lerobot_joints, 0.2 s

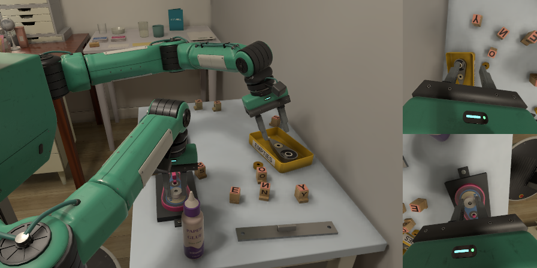R joints 87 11 -84 97 -93 95 156, 522 60 50, 1 0 -100, -94 -33 -1, 27. L joints 92 40 -80 82 77 -86 -26, 747 258 133, 34 -2 -94, -87 -39 -31, 48. Torso joints 469. Base. Camera 734 -500 560, -21 84 -51, 97 24 -2
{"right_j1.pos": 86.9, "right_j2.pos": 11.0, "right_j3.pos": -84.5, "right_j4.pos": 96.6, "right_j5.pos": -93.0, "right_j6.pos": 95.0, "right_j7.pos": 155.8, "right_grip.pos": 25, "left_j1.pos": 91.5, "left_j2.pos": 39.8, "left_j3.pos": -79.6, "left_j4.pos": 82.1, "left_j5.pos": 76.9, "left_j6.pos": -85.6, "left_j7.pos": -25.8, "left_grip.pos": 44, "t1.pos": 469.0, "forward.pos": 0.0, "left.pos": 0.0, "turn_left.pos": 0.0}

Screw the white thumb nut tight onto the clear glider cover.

{"right_j1.pos": 86.9, "right_j2.pos": 11.0, "right_j3.pos": -84.4, "right_j4.pos": 96.7, "right_j5.pos": -93.1, "right_j6.pos": 95.2, "right_j7.pos": 162.7, "right_grip.pos": 38, "left_j1.pos": 91.5, "left_j2.pos": 39.8, "left_j3.pos": -79.6, "left_j4.pos": 82.1, "left_j5.pos": 76.9, "left_j6.pos": -85.6, "left_j7.pos": -25.8, "left_grip.pos": 44, "t1.pos": 469.0, "forward.pos": 0.0, "left.pos": 0.1, "turn_left.pos": 0.0}
